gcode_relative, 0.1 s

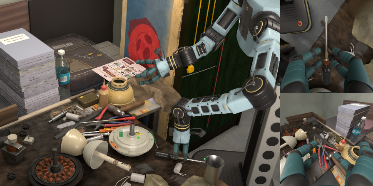R 539 127 235, 89 13 -44, 15 -99 0, 98, tips 19 -28 131, 19 86 120, -19 27 131, -19 -30 131. L 344 384 36, -10 2 -100, 14 99 0, 25, tips 19 21 130, 19 -21 130, -19 -19 129, -19 20 130. Camera 524 1727 1172, 0 -84 -54, -100 -5 7

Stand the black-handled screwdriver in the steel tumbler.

T1 G91 G1 X0.0 Y0.0 Z0.0 A0.0 B0.0 C0.0 S97.9
T2 G91 G1 X1.2 Y0.0 Z-4.1 A0.1 B0.2 C0.2 S27.8
T2 M100 (thumb) 0.0 3.3 1.1
T2 M100 (index) 0.0 -4.3 1.7
T2 M100 (middle) 0.0 -5.7 1.3
T2 M100 (ring) 0.0 5.7 1.3
